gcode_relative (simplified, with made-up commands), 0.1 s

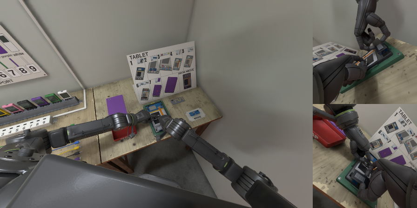R 405 48 31, 2 2 -100, 83 56 3, 11, tips 14 22 91, 14 55 92, 5 37 57, -8 35 50, -18 34 46. L 438 130 3, 26 -25 -93, -68 64 -36, 0, tips 27 -66 79, 24 -92 102, 5 -34 53, -8 -31 49, -19 -31 46. Base. Head 13 54. Camera 121 17 642, 57 13 -81, 22 -97 0

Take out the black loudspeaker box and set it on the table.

T1 G91 G1 X0.0 Y0.0 Z0.0 A0.0 B0.0 C0.0 S0.0
T1 M100 (thumb) 0.1 1.0 -0.5
T1 M100 (index) 0.5 -1.5 -0.5
T1 M100 (middle) 0.0 0.0 -1.3
T1 M100 (little) -0.8 0.4 -1.1
